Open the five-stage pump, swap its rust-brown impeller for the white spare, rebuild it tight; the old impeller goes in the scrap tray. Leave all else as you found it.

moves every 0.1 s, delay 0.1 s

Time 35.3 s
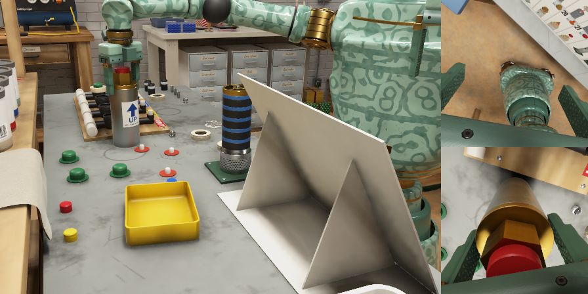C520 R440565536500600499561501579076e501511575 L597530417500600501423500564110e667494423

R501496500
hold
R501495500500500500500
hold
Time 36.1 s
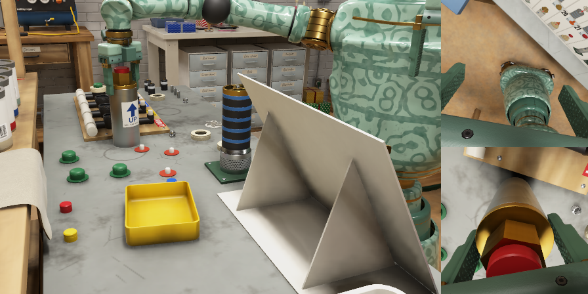C520 R440565536500600499562501579076e501511575 L597530417500600501423500564110e667494423

R502498500
hold
hold
R500496501
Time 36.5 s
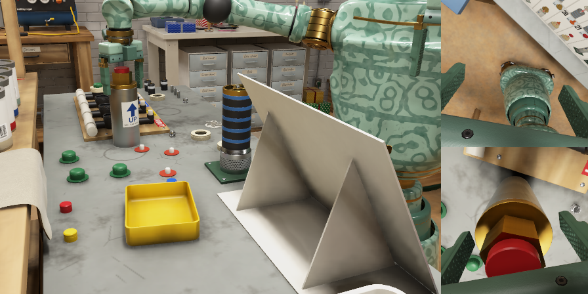C520 R440564535500600499561501579100e501511575 L597530417500600501423500564110e667494423

R501487500
R501474500
R501460500501500500500
R502458499
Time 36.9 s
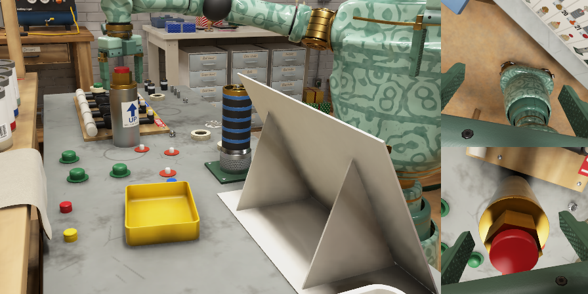C520 R440554535500600500561500579100e502506572 L597530417500600501423500564110e667494423

R504466498500499500500
R512475493500497500500
R523480486500495500500
R534483480500494500500
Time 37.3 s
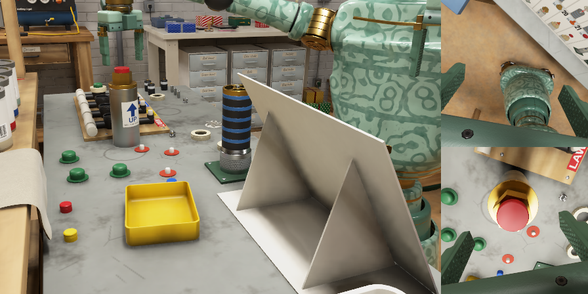C520 R445541532500600500558500582100e504500573 L597530417500600501423500564110e667494423

R541486476500492500500
R544489473500491500495
R546491473499491499500
R546493472499491499496
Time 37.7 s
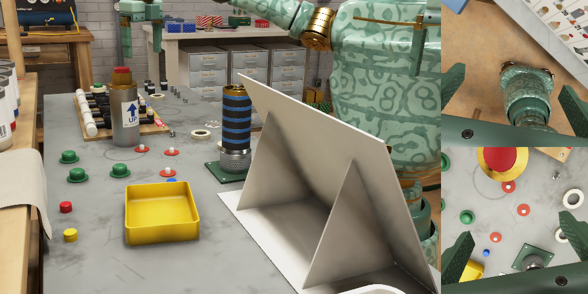C520 R464536521499600500547500588095e506496579 L597530416500600501423500564110e667494423

R546495472500491499500
R546497472500491499496
R547499472499491499500
R547500472499491499500
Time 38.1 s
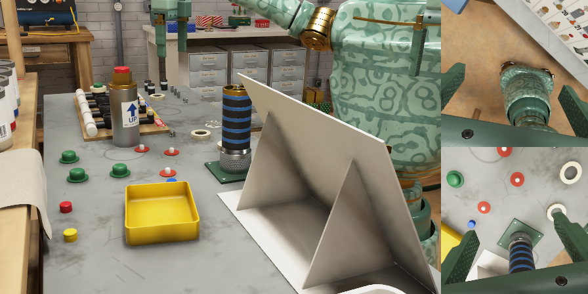C520 R485535509499600500534500594088e506494577 L597530416500600501423500564110e667494423

R547501472499491499500
R546504472499491499500
R546506472500491499500
R543510474500491499500
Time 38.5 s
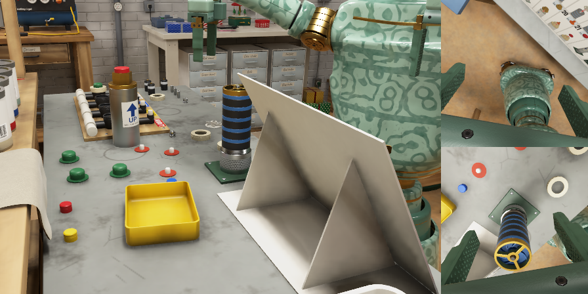C520 R502536499499600500523500597088e507493569 L597530417500600501423500564110e667494423

R538514478499493499500
R527519485499495499500
R514523492
R504525497
